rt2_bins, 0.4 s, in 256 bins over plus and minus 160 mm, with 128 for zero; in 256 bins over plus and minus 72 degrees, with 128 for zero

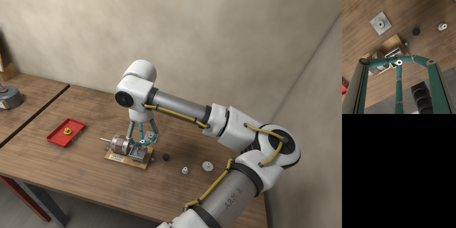R 495 -79 122, 2 0 -100, -89 -46 -2, 10, tips 0 -11 198, 11 6 198, -9 6 199. Base. Camera 69 -238 703, 72 11 -68, 23 -97 9

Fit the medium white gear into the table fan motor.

0 123 136 126 128 129 129 255 128 128 128 128 128 128 128 128 128 128 128 128
